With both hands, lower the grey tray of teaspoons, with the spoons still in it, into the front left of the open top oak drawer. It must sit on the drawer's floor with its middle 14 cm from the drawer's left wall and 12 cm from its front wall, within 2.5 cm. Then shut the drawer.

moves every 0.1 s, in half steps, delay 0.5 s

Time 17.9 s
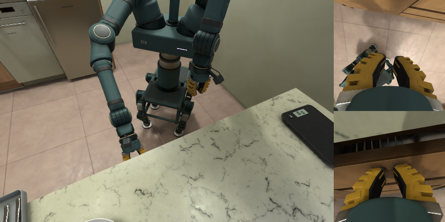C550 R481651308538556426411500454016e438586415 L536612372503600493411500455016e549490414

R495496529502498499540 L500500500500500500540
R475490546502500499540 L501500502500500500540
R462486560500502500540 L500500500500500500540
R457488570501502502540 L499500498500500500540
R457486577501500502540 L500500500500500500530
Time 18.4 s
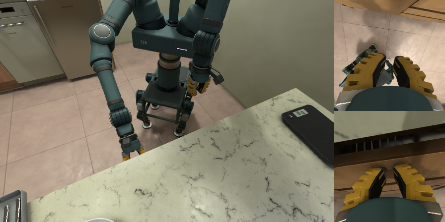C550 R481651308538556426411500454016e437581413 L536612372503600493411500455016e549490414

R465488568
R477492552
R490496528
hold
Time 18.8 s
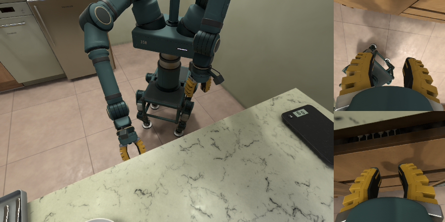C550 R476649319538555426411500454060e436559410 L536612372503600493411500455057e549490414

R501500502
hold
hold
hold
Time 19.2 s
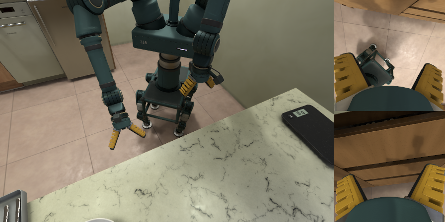C550 R469646331538556426411500454087e431550413 L536612372503600493411500455087e549490414

hold
R500500500
hold
hold
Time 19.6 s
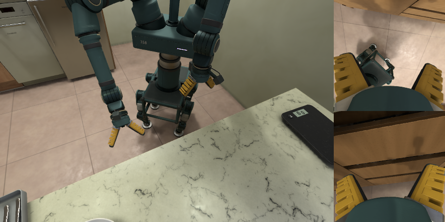C550 R469646332538556426411500454087e431550413 L536612372503600493411500455087e549490414

hold
hold
hold
hold
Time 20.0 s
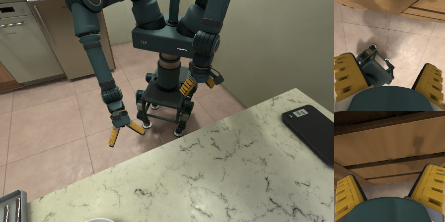C550 R469646332538556426411500454087e431550413 L536612372503600493411500455087e549490414

hold
hold
hold
hold
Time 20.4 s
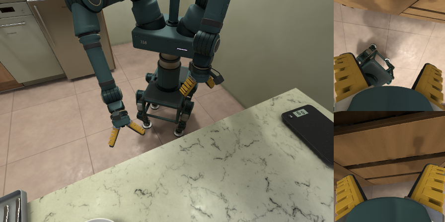C550 R469646332538556426411500454087e431550413 L536612372503600493411500455087e549490414

done
